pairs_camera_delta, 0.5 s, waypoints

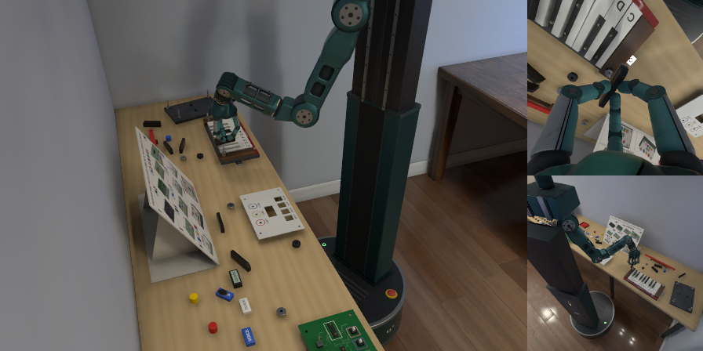R -139 -141 1663, 3 82 58, 45 50 -74, 11, tips 0 -16 152, 11 7 151, -11 6 151. Base. Camera 954, -3 -82 -58

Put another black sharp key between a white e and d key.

position x=+2 y=-9 z=+80 rotation rx=+1.7 ry=+7.1 rz=+5.5 grip=-11 thumb thumb_x=+0 thumb_y=+10 thumb_z=-5 index index_x=-2 index_y=-6 index_z=-2 middle middle_x=+4 middle_y=-7 middle_z=-3 | base forward=+0 left=+0 turn_left=+0.0
